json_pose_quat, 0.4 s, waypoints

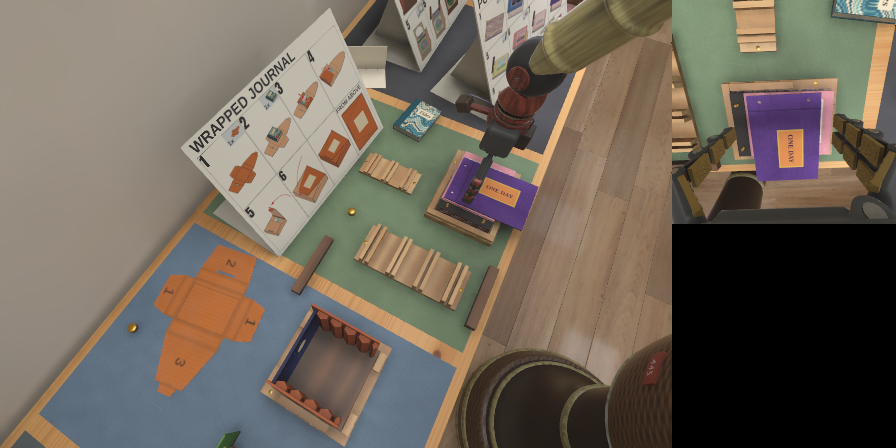R 601 -178 75, 0 0 -100, 14 -99 0, 132. Base. Camera 551 351 747, 29 -34 -89, -79 -61 -3
{"arm": {"position": [0.601, -0.178, 0.075], "rotation": [0.001, 0.998, 0.070, -0.001], "gripper": 0.132}, "base": [0.000, 0.000, 0.000]}

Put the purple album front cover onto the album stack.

{"arm": {"position": [0.602, -0.180, 0.036], "rotation": [0.004, 0.997, 0.072, -0.005], "gripper": 0.126}}
